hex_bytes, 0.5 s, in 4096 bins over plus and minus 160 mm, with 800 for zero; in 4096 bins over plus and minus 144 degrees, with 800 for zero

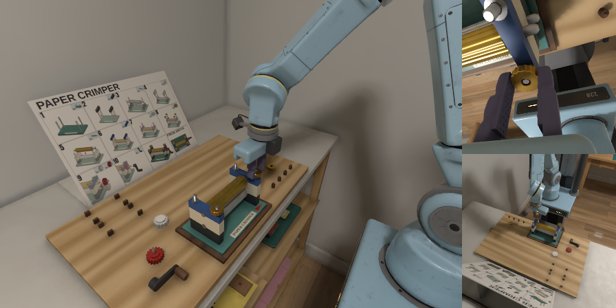R 76 342 495, -1 100 0, 67 0 75, 25. Camera 1277, 1 52 85, 100 -2 0

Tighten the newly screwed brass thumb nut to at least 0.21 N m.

7B47E27FE8007FF9B7FFF
